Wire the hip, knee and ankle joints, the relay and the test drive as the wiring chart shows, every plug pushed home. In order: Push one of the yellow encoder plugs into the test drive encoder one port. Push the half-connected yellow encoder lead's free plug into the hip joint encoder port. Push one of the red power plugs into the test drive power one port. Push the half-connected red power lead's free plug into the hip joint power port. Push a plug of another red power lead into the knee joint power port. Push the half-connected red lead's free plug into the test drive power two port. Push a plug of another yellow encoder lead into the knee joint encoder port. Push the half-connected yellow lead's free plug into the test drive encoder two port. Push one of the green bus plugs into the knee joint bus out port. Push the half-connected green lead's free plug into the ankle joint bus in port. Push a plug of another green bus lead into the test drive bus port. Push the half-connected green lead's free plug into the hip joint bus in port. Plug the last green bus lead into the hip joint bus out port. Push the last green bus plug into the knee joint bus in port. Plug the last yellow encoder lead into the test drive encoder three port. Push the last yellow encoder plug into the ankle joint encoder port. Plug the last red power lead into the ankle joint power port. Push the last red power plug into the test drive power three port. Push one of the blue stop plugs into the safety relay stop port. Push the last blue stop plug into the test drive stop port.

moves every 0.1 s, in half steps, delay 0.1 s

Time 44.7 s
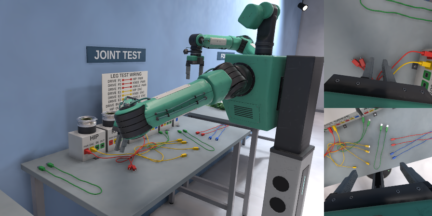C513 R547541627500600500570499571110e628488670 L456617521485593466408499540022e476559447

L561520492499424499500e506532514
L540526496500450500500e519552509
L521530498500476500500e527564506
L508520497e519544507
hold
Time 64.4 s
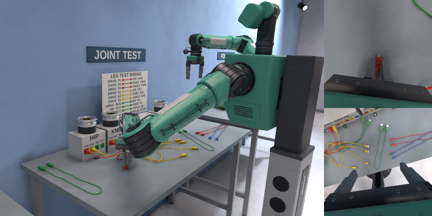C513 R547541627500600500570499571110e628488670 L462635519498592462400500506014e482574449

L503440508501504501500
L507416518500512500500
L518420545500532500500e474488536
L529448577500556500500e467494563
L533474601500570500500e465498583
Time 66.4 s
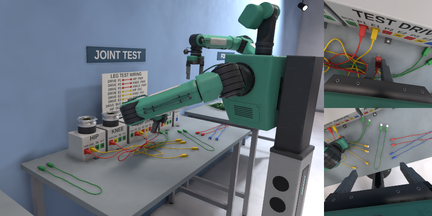C513 R547541628500600500570500571110e628488670 L488622610471593520558500582014e471567512

L478514515
L490504504501500501500
hold
hold
L500498500
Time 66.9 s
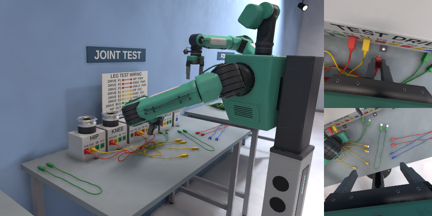C513 R547541627500600500570500571110e628488670 L484625613471593521559500580014e471568513

L490494504
L482490507501500501500
L479492510
L480496512
L483498512
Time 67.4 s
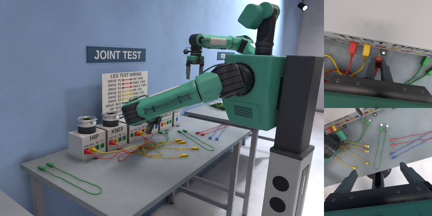C513 R547541628500600500570500571110e628488670 L481624615470593522559500581014e471567513

L488498510
L490498507
L492498506
L489498506
L487498507
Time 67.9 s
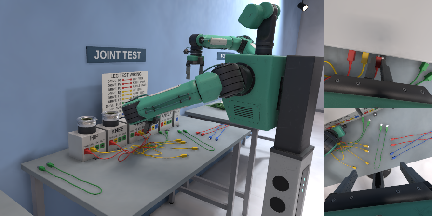C513 R547541627500600500570500571110e628488670 L478624617471593522559500580014e471566515

L486498509
L486500509
L489498506
hold
L493498504
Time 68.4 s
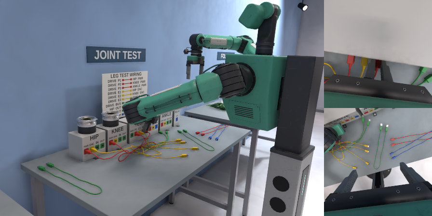C513 R547540627500600500570500571110e628488670 L476624618471593521559500580014e471566516

L494498503
L497498500
L499498499
hold
hold
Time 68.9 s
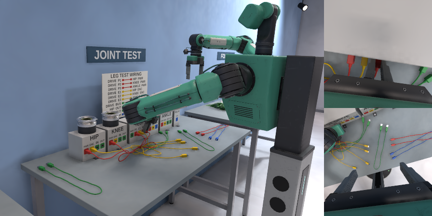C513 R547541628500600500570500571110e628488670 L476624618471593522559500580014e471566515

L501498499500500500500
hold
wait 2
R509508514503500503500 L501498499500500500515
R516520535507500507500 L503494497500500500508
R528538563513500512500 L507478496501500501500
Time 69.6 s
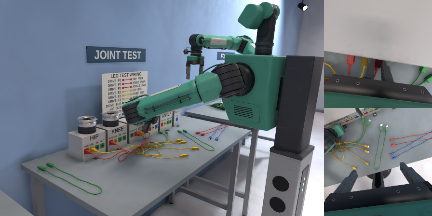C513 R547541629500600501570499571110e629488671 L476624618471593522560500580026e471566515

R539552584516500518500 L514462491501502501500
R543560599519500521500e595546522 L536448482501512501500
R545562606520500522500e601548516 L559444473500528500500
R543560599522500521500 L573464479500558500500
R539554587520500519500 L576492487499584499500
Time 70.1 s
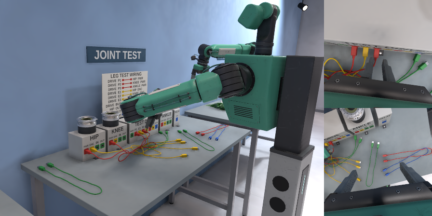C513 R556555651484598515570500571110e651499676 L484614615473593525567500574022e469563512

R527540567514500514500 L580508491499598499500e491488478
R518526545510500510500 L579508493500600500500e491482486
R509510520 L578508491500600500500
R504502504 L578508488499600499500
L579508487499600499500
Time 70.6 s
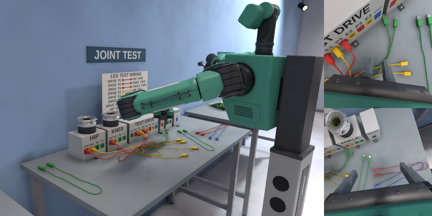C513 R563565667473593526570501572110e666508677 L504614613500593537600500500022e467559506

L579506487501600499500
L579506487501600499500
L577508485500598500500
L572514483500594500500
L563518483499582499500e515502551
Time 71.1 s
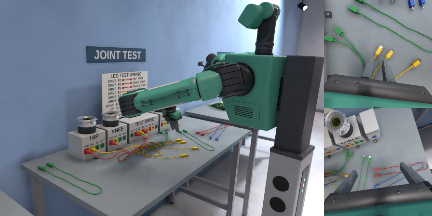C513 R563565667473593526570500572110e666508677 L526617609531593520554500416022e468559515

L539526488499556499500
L520530491500530500500
L506522494
hold
hold
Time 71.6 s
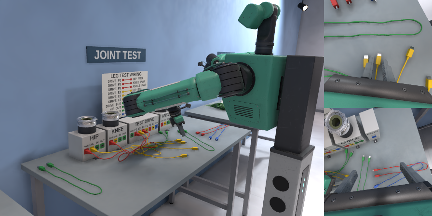C513 R563565667473593526570500572110e666508677 L534623607537593508522500402022e471561520

hold
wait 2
R498496496
R500496494
hold
hold
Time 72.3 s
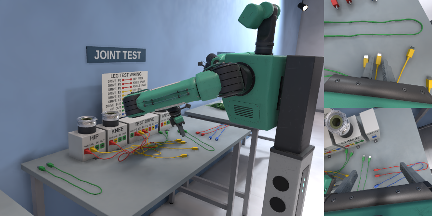C513 R563565667473593526570500572110e666508677 L534623607537593508522500402022e471561520

hold
L500510494500500500507
L501524493
L503538491501500499500
L501544493
L500540494
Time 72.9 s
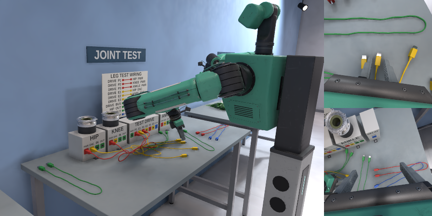C513 R563565667473593526570500572110e666508677 L534629606537592508522500402029e471563519

L500526497
L501514499
L501504499
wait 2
L500498497500502500471
hold
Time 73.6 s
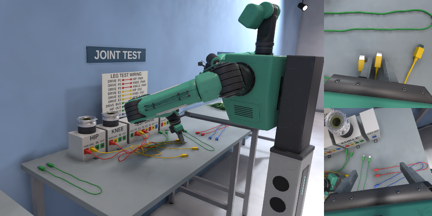C513 R563565667473593526570500572110e666508677 L534634606537592508522500402029e472567519

L501498499
hold
L501488499
L500470497
L494444494500494500500
